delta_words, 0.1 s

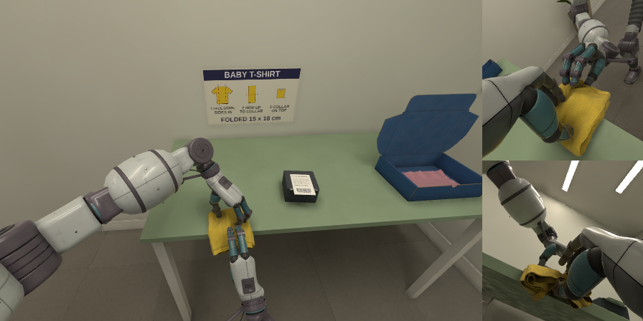R -24 581 403, -23 4 97, -1 -100 3, 39, tips 21 27 153, 30 87 155, 6 86 154. L -43 573 478, -1 100 0, -90 0 43, 55, tips 22 -20 153, 30 -95 154, 6 -96 154. Base. Head -5 35. Camera 1382, 0 57 82, 100 0 0

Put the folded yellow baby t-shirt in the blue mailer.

R away 1 close 9t500505500i500495500m500495500 L down 1 tipaway 0 close 1t500500500i500501500m500500500 B500500500
